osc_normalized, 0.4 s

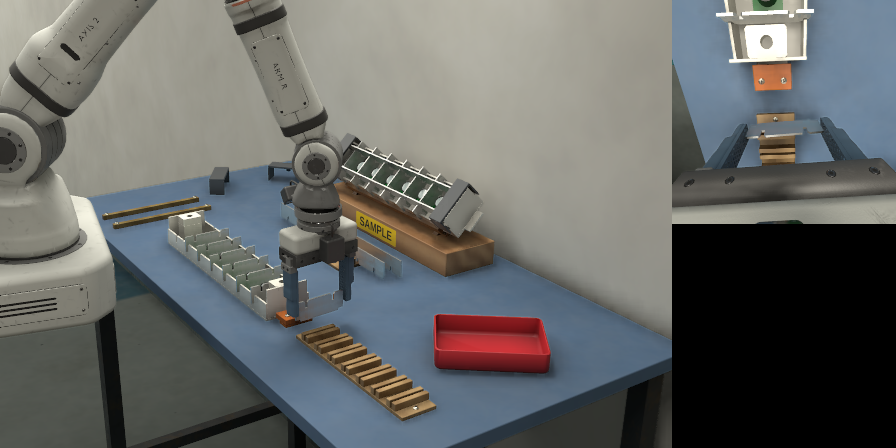R 460 -164 55, 1 0 -100, 96 26 1, 86. Base. Camera 35 -1371 670, 33 87 -36, 94 -35 0

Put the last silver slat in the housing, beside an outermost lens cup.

[-0.101, 0.406, 0.208, -0.002, -0.002, -0.013, -0.38, 0.000, 0.000, 0.000]
